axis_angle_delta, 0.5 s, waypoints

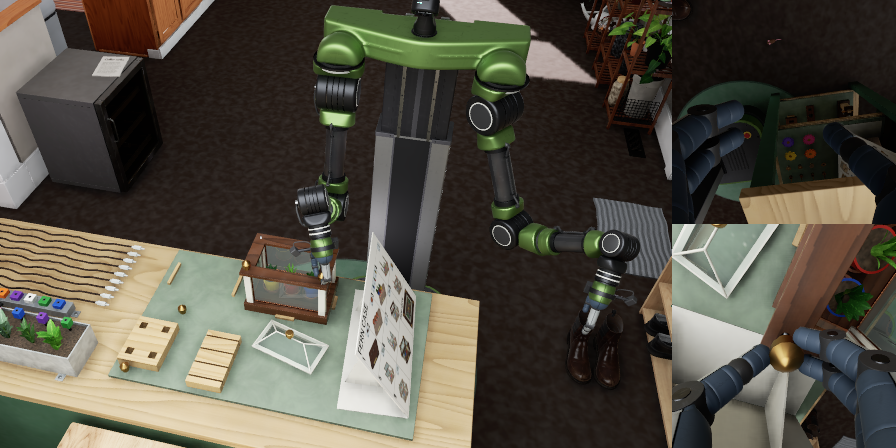R 478 -177 1038, 0 1 -100, -87 -50 0, 17, tips 0 -18 145, 12 15 146, -12 17 146. L 435 559 994, 0 0 -100, 97 -24 0, 59, tips 0 39 145, 12 -38 147, -12 -38 147. Base. Camera 1560 82 2301, -71 -15 -69, -21 98 1

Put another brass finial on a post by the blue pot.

right position: 0.0 -0.1 -0.4; rotation: -0.54 0.48 -0.69 0.6; gripper: 0.2; thumb: 0.0 1.2 -0.4; index: 0.0 -1.0 -0.3; middle: 0.0 -0.8 -0.3
left position: 0.0 0.0 0.0; gripper: 6.0; thumb: 0.0 -0.1 0.0; index: 0.0 0.0 0.0; middle: 0.0 0.0 0.0
base: 0.0 0.0 0.0
